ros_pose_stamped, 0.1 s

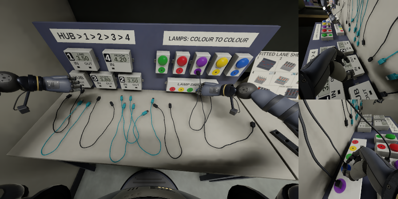R 590 -325 885, 75 -4 -67, 5 100 0, 12, tips 17 28 124, 16 66 126, 7 44 65, -10 43 58, -22 42 53. L 531 382 969, 74 -5 -67, 7 100 0, 17, tips 15 -24 124, 15 -70 125, 6 -43 74, -10 -40 66, -21 -40 59. Base. Head 0 48. Camera 129 0 1325, 67 0 -74, 0 -100 0
right_pose: {position: {x: 0.5895, y: -0.3252, z: 0.8854}, orientation: {x: 0.024, y: 0.912, z: -0.010, w: 0.409}}
right_gripper: {position: 0.0118}
right_thumb: {thumb_x: 0.0167, thumb_y: 0.0280, thumb_z: 0.1237}
right_index: {index_x: 0.0156, index_y: 0.0658, index_z: 0.1256}
right_middle: {middle_x: 0.0067, middle_y: 0.0439, middle_z: 0.0653}
right_ring: {ring_x: -0.0101, ring_y: 0.0430, ring_z: 0.0576}
right_little: {little_x: -0.0219, little_y: 0.0417, little_z: 0.0525}
left_pose: {position: {x: 0.5309, y: 0.3819, z: 0.9688}, orientation: {x: 0.031, y: 0.913, z: -0.014, w: 0.407}}
left_gripper: {position: 0.0174}
left_thumb: {thumb_x: 0.0150, thumb_y: -0.0240, thumb_z: 0.1239}
left_index: {index_x: 0.0152, index_y: -0.0697, index_z: 0.1252}
left_middle: {middle_x: 0.0059, middle_y: -0.0430, middle_z: 0.0743}
left_ring: {ring_x: -0.0099, ring_y: -0.0400, ring_z: 0.0659}
left_little: {little_x: -0.0212, little_y: -0.0396, little_z: 0.0595}
base: {forward: 0.0000, left: 0.0000, turn_left: 0.000}
head: {pan: 0.001, tilt: 0.838}

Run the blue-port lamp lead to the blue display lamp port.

right_pose: {position: {x: 0.5724, y: -0.3289, z: 0.9000}, orientation: {x: 0.028, y: 0.912, z: -0.012, w: 0.409}}
right_gripper: {position: 0.0174}
right_thumb: {thumb_x: 0.0155, thumb_y: 0.0239, thumb_z: 0.1244}
right_index: {index_x: 0.0157, index_y: 0.0694, index_z: 0.1252}
right_middle: {middle_x: 0.0067, middle_y: 0.0435, middle_z: 0.0702}
right_ring: {ring_x: -0.0101, ring_y: 0.0414, ring_z: 0.0623}
right_little: {little_x: -0.0213, little_y: 0.0400, little_z: 0.0567}
left_pose: {position: {x: 0.5308, y: 0.3819, z: 0.9689}, orientation: {x: 0.031, y: 0.913, z: -0.014, w: 0.407}}
left_gripper: {position: 0.0169}
left_index: {index_x: 0.0158, index_y: -0.0686, index_z: 0.1252}
left_middle: {middle_x: 0.0057, middle_y: -0.0432, middle_z: 0.0746}
left_ring: {ring_x: -0.0099, ring_y: -0.0399, ring_z: 0.0658}
left_little: {little_x: -0.0218, little_y: -0.0397, little_z: 0.0591}
base: {forward: -0.0002, left: 0.0000, turn_left: 0.000}
